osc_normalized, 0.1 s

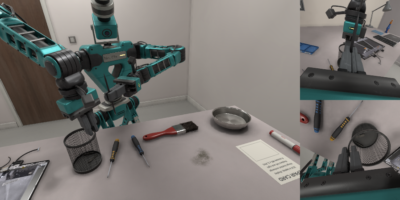R 429 -353 106, -1 12 -99, 11 -99 -12, 9. L 408 -255 179, 21 -97 -9, -98 -22 0, 5. Camera 846 -504 369, -64 65 -41, 73 68 -7

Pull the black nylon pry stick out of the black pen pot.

[0.000, 0.007, 0.008, 0.000, 0.000, 0.000, 0.80, 0.000, 0.000, 0.000, 0.000, 0.000, 0.000, 0.90]
